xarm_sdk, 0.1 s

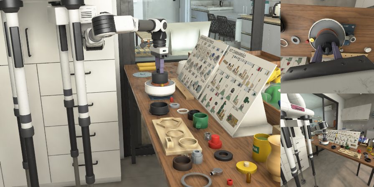R 516 -200 137, 0 0 -100, 5 100 0, 31. Base. Camera -274 -1662 527, 40 87 -29, 90 -43 -3
arm.set_servo_cartesian([515.7, -199.9, 137.5, 179.9, 0.2, 177.3])
arm.set_gripper_position(236)
base.move(0.0, 0.0, 0.0)

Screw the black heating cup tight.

arm.set_servo_cartesian([515.6, -200.9, 137.6, 179.9, 0.2, 147.9])
arm.set_gripper_position(158)
base.move(-0.2, 0.0, 0.0)
